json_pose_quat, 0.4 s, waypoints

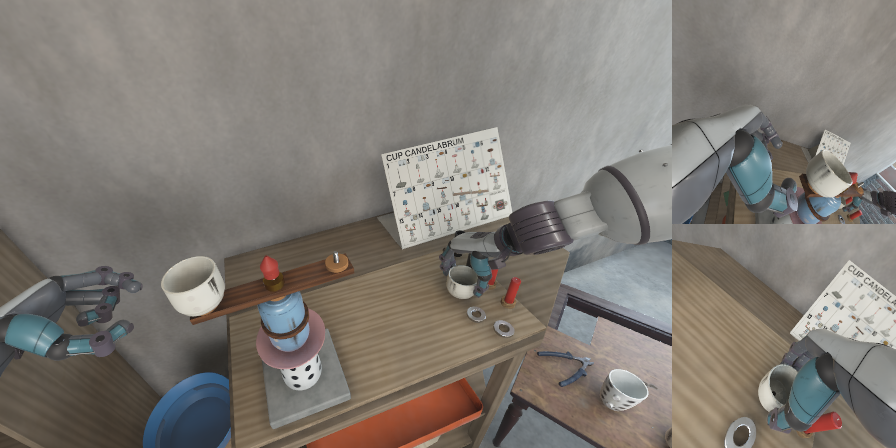R 658 -382 59, 0 0 -100, 99 -12 0, 68, tips 22 12 153, 34 100 155, 9 100 154. L 793 251 327, -25 -90 -37, -96 27 -1, 36, tips 23 -19 142, 23 -97 143, 9 -54 93. Camera 374 142 652, 69 -41 -59, -57 -82 -10
{"right": {"position": [0.658, -0.382, 0.059], "rotation": [0.002, -0.749, -0.663, -0.001], "gripper": 0.068, "thumb": [0.022, 0.012, 0.153], "index": [0.034, 0.100, 0.155], "middle": [0.009, 0.100, 0.154]}, "left": {"position": [0.793, 0.251, 0.327], "rotation": [0.445, 0.499, -0.660, 0.342], "gripper": 0.036, "thumb": [0.023, -0.019, 0.142], "index": [0.023, -0.097, 0.143], "middle": [0.009, -0.054, 0.093]}}

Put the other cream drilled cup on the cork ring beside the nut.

{"right": {"position": [0.658, -0.382, 0.068], "gripper": 0.049, "thumb": [0.023, 0.035, 0.151], "index": [0.032, 0.088, 0.154], "middle": [0.008, 0.088, 0.152]}}
